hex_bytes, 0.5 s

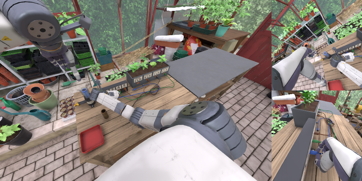R -189 619 510, -13 89 43, 96 0 29, 0, tips 13 41 104, 18 56 108, 6 45 62, -11 43 56, -22 42 51. L -258 222 316, 0 100 0, 63 0 -77, 96, tips 15 12 123, 21 -106 124, 4 -106 125, -13 -107 122, -28 -104 102. Base. Camera 1452, 0 73 68, 100 0 0

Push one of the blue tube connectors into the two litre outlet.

75883F7BE800800800FFF800800800800800800800800800800800800800800800800800800800800800000800800800800800800800800800800800800800800800800800800
